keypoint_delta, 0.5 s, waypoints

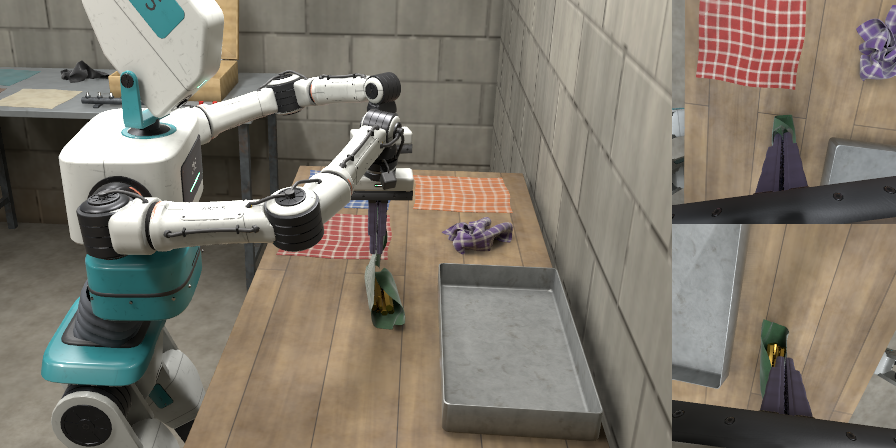R 80 698 1448, -1 99 13, -100 -1 0, 2. L 97 690 1660, 0 100 0, 98 0 18, 2. Base. Camera 876, 0 41 91, 100 0 0

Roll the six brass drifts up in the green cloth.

R541519497506501493497501495 L547523497504500502495500501 B500500500
